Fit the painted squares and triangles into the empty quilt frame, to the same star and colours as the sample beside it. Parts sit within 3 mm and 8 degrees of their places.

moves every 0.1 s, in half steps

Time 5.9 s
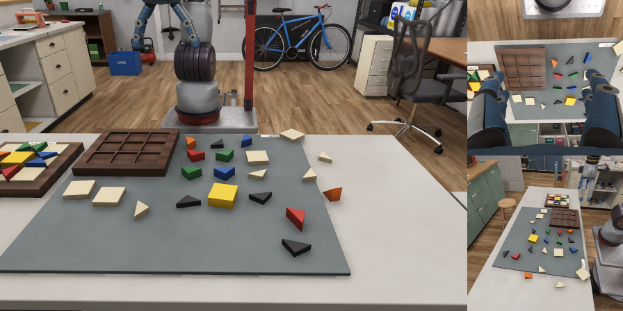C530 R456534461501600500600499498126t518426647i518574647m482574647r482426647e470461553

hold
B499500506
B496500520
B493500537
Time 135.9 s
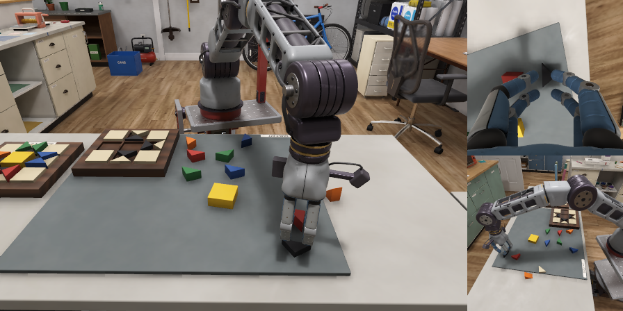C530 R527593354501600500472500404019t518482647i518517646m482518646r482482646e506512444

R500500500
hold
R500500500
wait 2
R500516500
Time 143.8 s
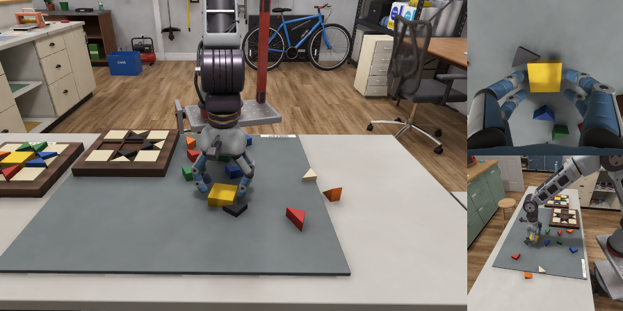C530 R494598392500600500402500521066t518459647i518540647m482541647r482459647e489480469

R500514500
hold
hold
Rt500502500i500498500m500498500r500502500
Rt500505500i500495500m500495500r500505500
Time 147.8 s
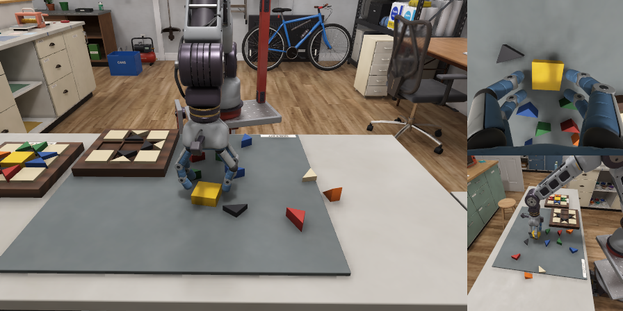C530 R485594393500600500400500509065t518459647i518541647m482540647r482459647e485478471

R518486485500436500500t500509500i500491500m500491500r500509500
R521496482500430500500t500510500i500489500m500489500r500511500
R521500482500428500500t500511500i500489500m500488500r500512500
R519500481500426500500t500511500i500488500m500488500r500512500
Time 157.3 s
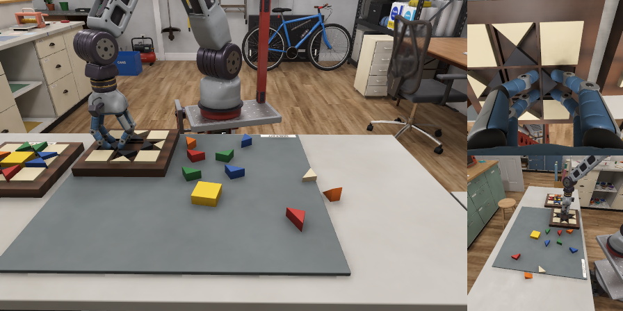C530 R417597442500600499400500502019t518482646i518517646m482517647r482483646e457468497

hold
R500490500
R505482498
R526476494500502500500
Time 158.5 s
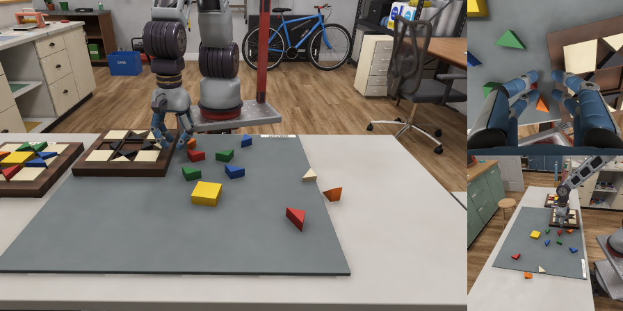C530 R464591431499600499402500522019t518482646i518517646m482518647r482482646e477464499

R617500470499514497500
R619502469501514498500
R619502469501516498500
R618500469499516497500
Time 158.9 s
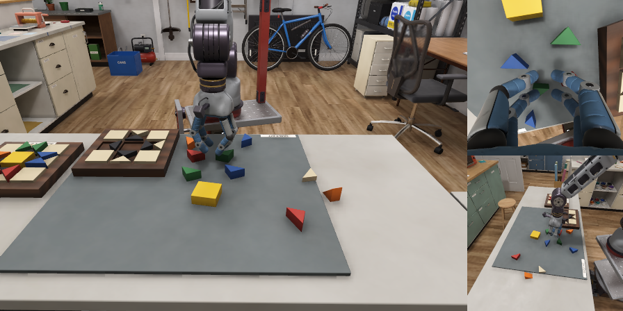C530 R490591425500600500406500533019t518482646i518517646m482518647r482482646e486465495

R617498470498514499500
R618500471498514499500
R619500469499516497500
R617502470501516498500
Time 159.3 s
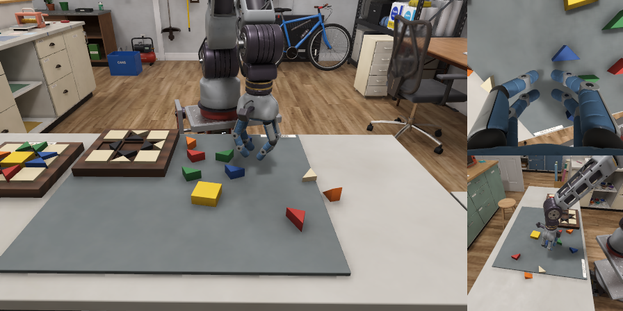C530 R516591419500600500410500544019t518482646i518517646m482518647r482482646e496468490

R617502470501514498500
R614500471498514499500
R603502474498512499500
R581506481499510497500
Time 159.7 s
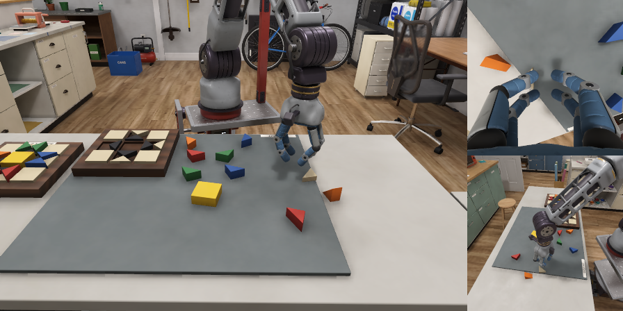C530 R539592413500600500415500552019t518482646i518517646m482518647r482482646e507473484

R556510485499508497500
R530510491
R513510498
R503504499500500500500
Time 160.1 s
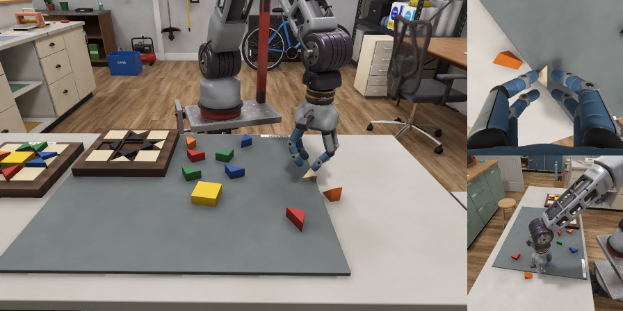C530 R545594412500600500416501554019t518482646i518517646m482518647r482482646e512475481

hold
hold
R500500500
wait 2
R500516500
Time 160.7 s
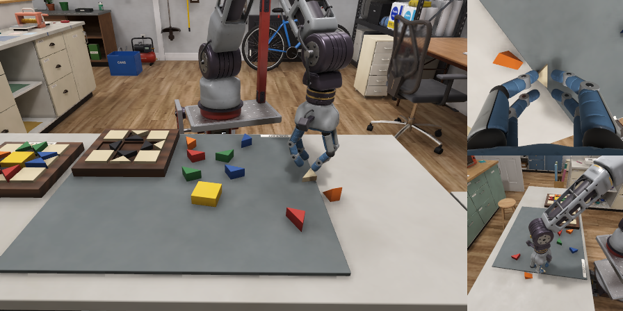C530 R545594412500600500416501554019t518482646i518517646m482518647r482482646e512476481

R502532501
R502538501500502500500
R500532500
R500522500
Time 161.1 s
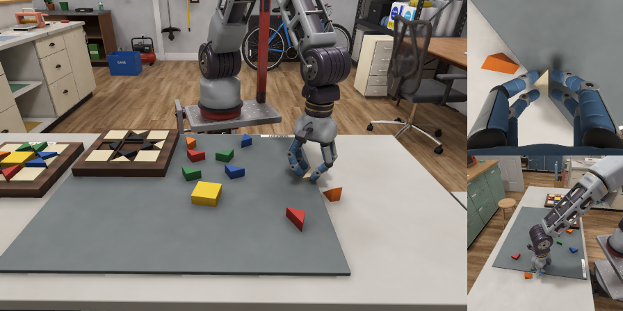C530 R546601412500600500416500555019t518482646i518517646m482518647r482482646e513478478

R500512500
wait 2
Rt500501500i500499500m500498500r500501500
Rt500504500i500496500m500495500r500504500
hold
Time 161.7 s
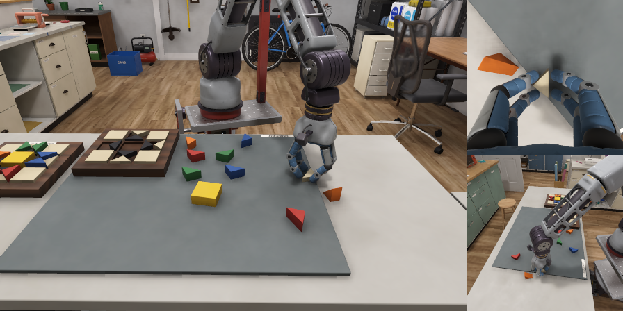C530 R546602412500600500416501555017t518484646i518516646m482516647r482483646e514479477

Rt500504500i500495500m500495500r500504500
Rt500504500i500495500m500495500r500504500
Rt500504500i500495500m500495500r500504500
Rt500501499i500498499m500498499r500501499
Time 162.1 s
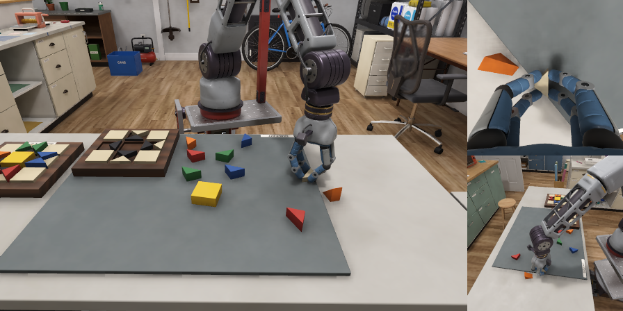C530 R546602412500600500416501555009t518488647i518512647m482512647r482487647e514479477

Rt500504498i500494497m500493497r500506497
Rt500507497i500489495m500489495r500511495
Rt500509496i500487494m500487494r500513494
Ri500488495r500512495
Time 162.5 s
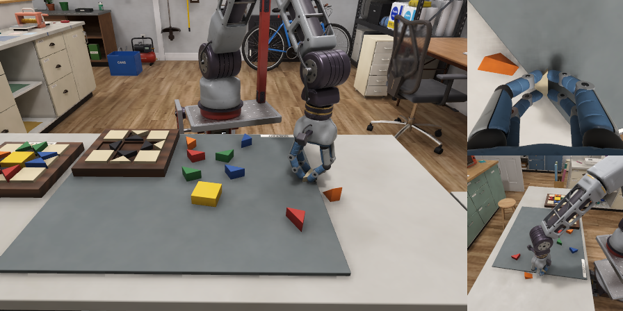C530 R546602412500600500416501555006t519489646i518511646m482510646r482488645e514479477

hold
Rm500489495
Rt499507497
hold
R500498500
R500488500
R500476500
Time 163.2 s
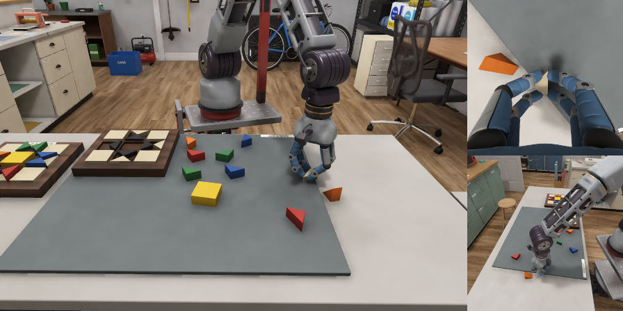C530 R546601412500600500416500555006t519489646i518511646m482510646r482488645e513478478

R497462501
R492452502
R472456505500498500500
R446468511503494499500
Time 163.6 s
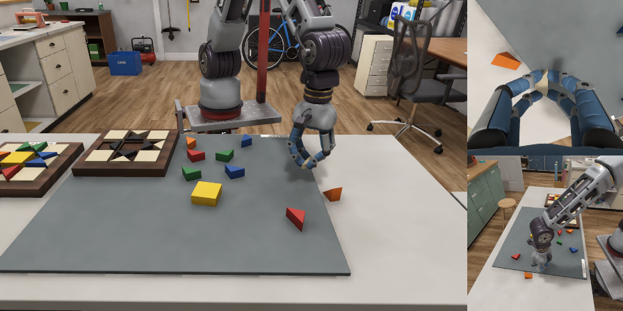C530 R543592413500600499416501554006t519489646i518511646m482510646r482488645e510474482

R412482520503490499500
R387494527502486501500
R375500529502484501500
R372500530502484501500
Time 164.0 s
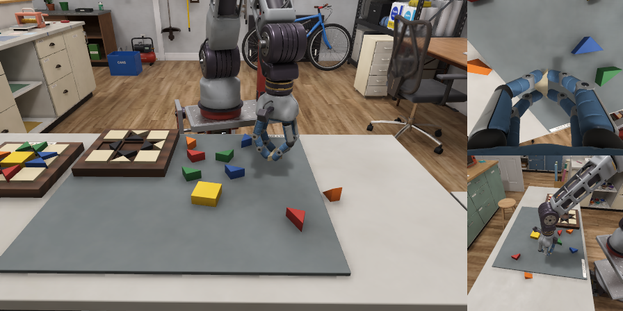C530 R520590418501600501411500546005t519489646i518511646m482510646r482488645e499469488

R370500529502486501500
R372500530502486501500
R372500530502484501500
R373500528502484501500
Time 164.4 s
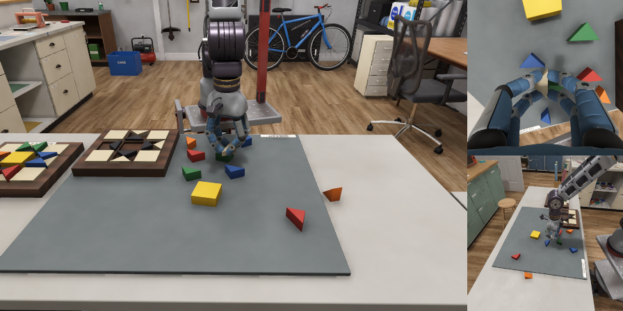C530 R492590424501600502407500536005t519489646i518511646m482510646r482488645e488465494

R371500527502486501500
R370500529502486501500
R372500530504484502500
R373500528504484502500
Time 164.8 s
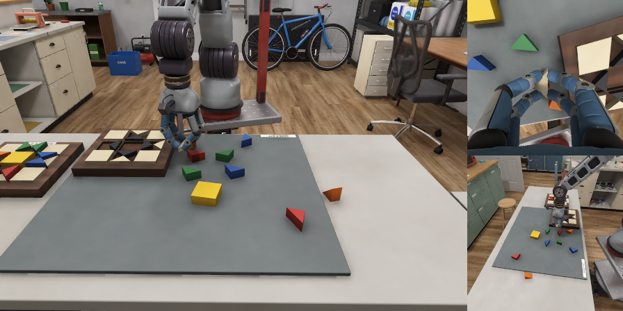C530 R463590430501600503403500525005t519489646i518511646m482510646r482488645e477465497

R371500527502484501500
R371500527502486501500
R373500528502486501500
R373500528502484501500
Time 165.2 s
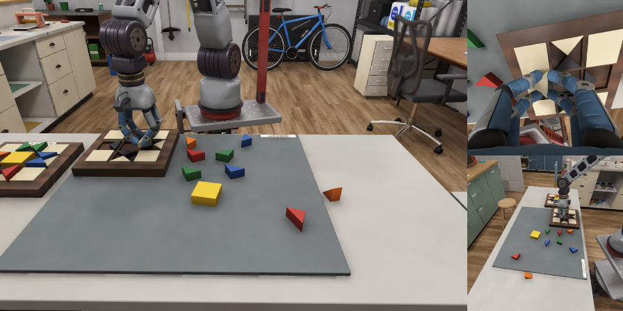C530 R435590436501600504401501514005t519489646i518511646m482510646r482488645e467466497

R377500529502484501500
R386502524502486501500
R410504519502490501500i501489495m501489496r501511496
R438508514502494501500i501489495m501489496r501511496
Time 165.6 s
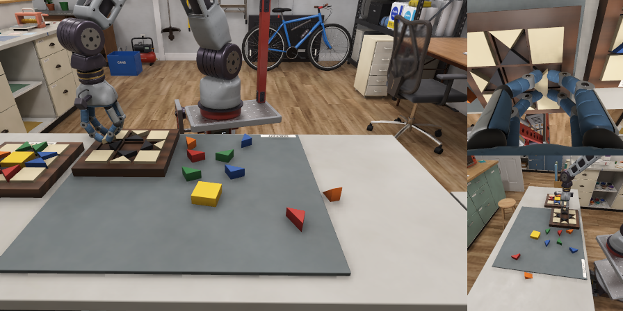C530 R411590441501600505400501504005t519489646i518511646m482510646r482488645e455469496

R467508507i501489495m501489496r501511496
R487508502i501489495m501489495r501512495
Ri501489495m501489495r501512495
Ri501489495m501490495r501512495
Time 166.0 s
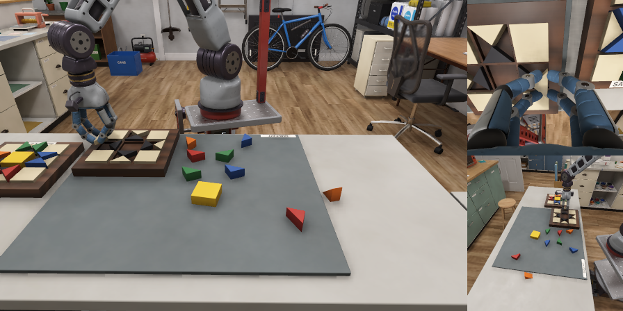C530 R407592442501600505400500503005t519489646i518510645m482510646r482488646e453470495

Ri501489496m501490496r501512496
R500500500500498500500i502489496m502490496r502512496
Ri502489496m502490496r502512495
Ri502489495m502489495r502512495
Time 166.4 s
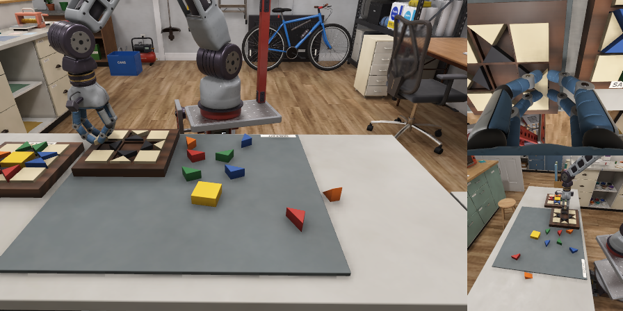C530 R407592442501600505400500502005t519489646i518511646m482510646r482488646e453470495

Ri502489495m502489495r502512495
Rt498507497i502489495m502489495r502512495
R500502500i502489495m502489495r502512495
R500512500i502489495m502489495r502512495
R498520499i502489496m502489496r502512495
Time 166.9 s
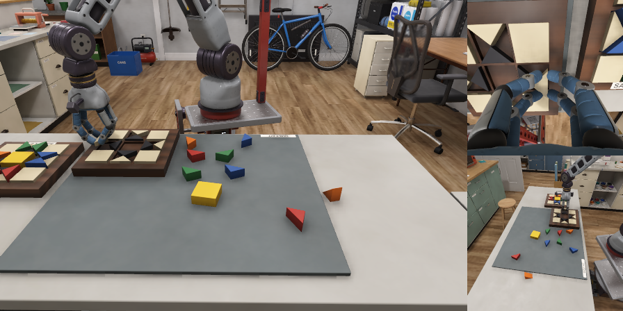C530 R406594442500600505400500502005t519489646i518511646m482510646r482488646e452471495

R498520499i502489496m502489496r502512495
R499516502i502489496m502489496r502512495
R500508500497500501500i502489495m502489495r502512495
R499504497496500500500i502488495m502489495r502512495
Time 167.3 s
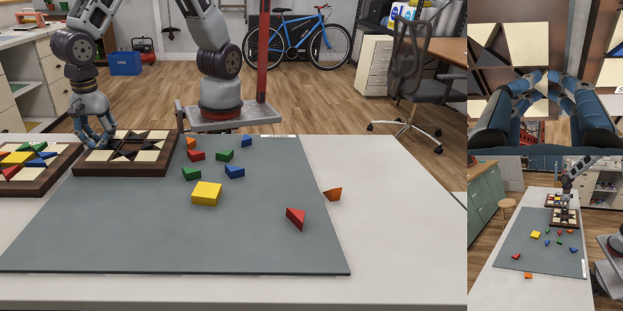C530 R406596442500600504400500502006t519489646i518511646m482510646r482488646e451472494

R498502499493500501500i502489495m502489495r502512495
R498502504491500500500i502489495m502489495r502512495
R498500504493500501500i502489495m502489495r502512495
Rt499505498i501492497m501492497r501509497
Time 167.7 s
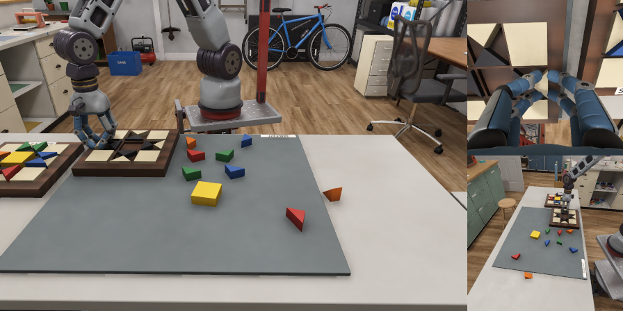C530 R406597442500600499400500502006t519489646i518511646m482510646r482488646e451471495

Rt500502499i500497499m501497499r500503499
Rt500499500i500501500m500501500r500499500
hold
Ri500501500m500501500
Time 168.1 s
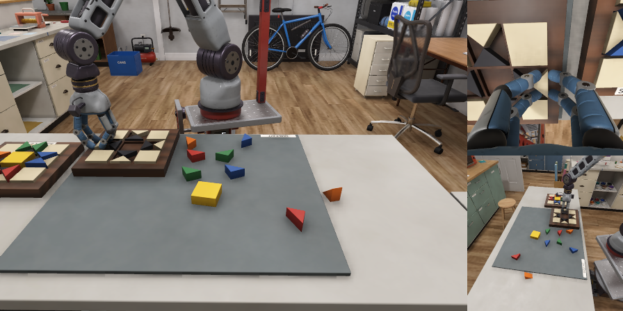C530 R406597442500600499400500502009t519487646i518512646m482512647r482486646e451471495

Rt500499500i500501500r500499500
Rt500497500i500503500m500503500r500497500
Rt500496500i500503500m500504500r500496500
Rm500503500
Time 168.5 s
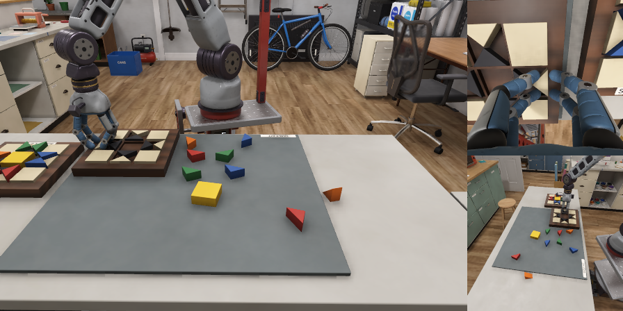C530 R406597442500600499400500502015t519484646i518515646m482515647r482484646e451471495

Ri500503500m500503500
Rt500499500
Rm500502500
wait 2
R500490500
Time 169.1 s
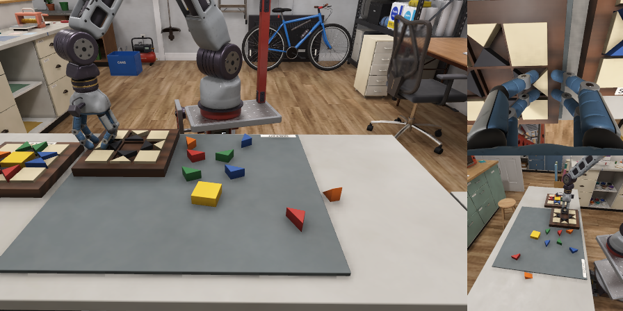C530 R406597442500600499400500502019t519483646i518517646m482518647r482482646e451471495

R506480497
R522472485500502500500
R543470471500504500500t500497500i500503500m500502500r500498500
R569478453500504500500t500494500i500506500m500506500r500494500
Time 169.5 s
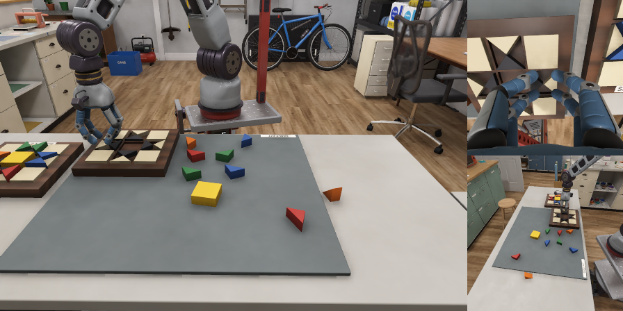C530 R413591437500600499400500504022t519481646i518519646m482519647r482481646e456469497

R590490440500506500500t500491500i500509500m500509500r500491500
R603496433500508500500t500489500i500511500m500511500r500489500
R604498431498508499500t500489500i500512500m500511500r500488500
R604500431499506497500t500489500i500512500m500511500r500488500
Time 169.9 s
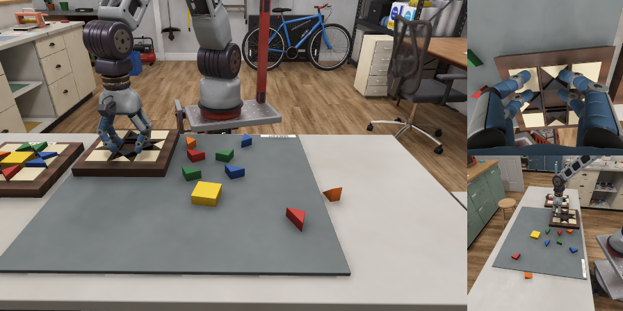C530 R435590423500600499400500509047t519468646i518531646m482531647r482469647e465469492

R603502433501506498500t500490500i500511500m500511500r500489500
R602502430500508500500i500507500
R602500430498508499500m500504500
R604500431498508499500
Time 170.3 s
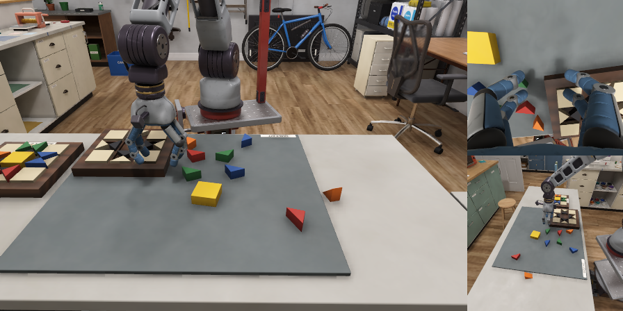C530 R458590408500600500401500515063t519460646i518539646m482539647r482460647e473471484

R603500433498508499500
R597500435498506499500
R590502440501506498500
R572504453
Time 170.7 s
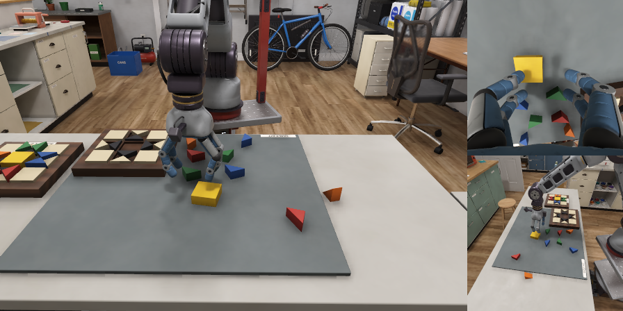C530 R479590395500600500402500520064t519460646i518540646m482539647r482460646e482476475

R550504466498504499500
R526504482
R511504492
hold
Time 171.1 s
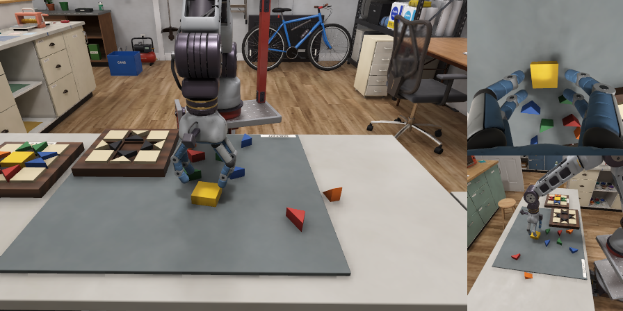C530 R484591392500600499402500521064t519460646i518540646m482539647r482460646e485478472

hold
hold
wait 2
R500516500
R500532500
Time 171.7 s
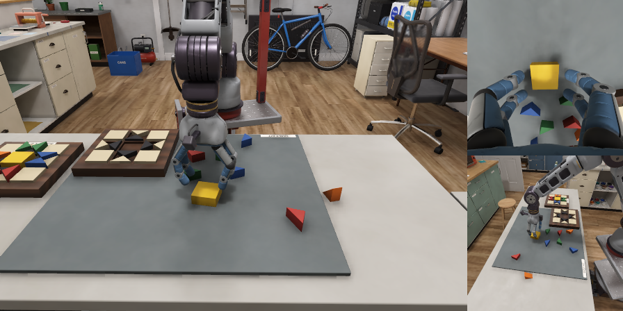C530 R484593392500600499402501521064t519460646i518540646m482539647r482460646e485478471

R502538501
R502532501
R501522498
R500512500
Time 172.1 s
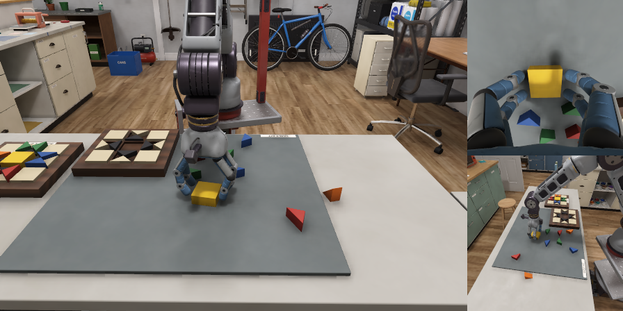C530 R484599392500600499402501521064t519460646i518540646m482539647r482460646e485481468

R500504500
hold
Rt500502500i500498500m500498500r500502500
Rt500505500i500495500m500495500r500505500
Rt500509500i500491500m500491500r500509500
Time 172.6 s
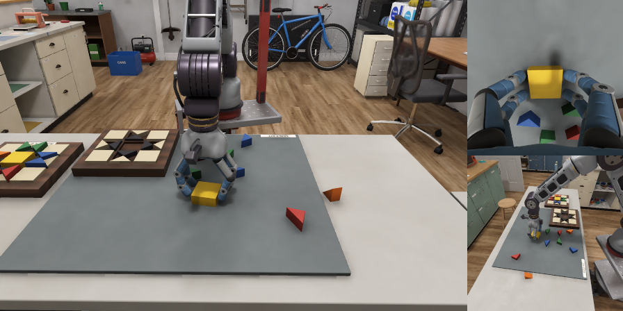C530 R484600392500600499402501521058t519463646i518537646m482537647r482463647e485481468

Rt500510500i500489500m500490500r500511500
Rt500502500i500496500m500496499r500504500
Rt500505499i500491498m500491498r500508498
Rt500508498i500486497m500486497r500513497
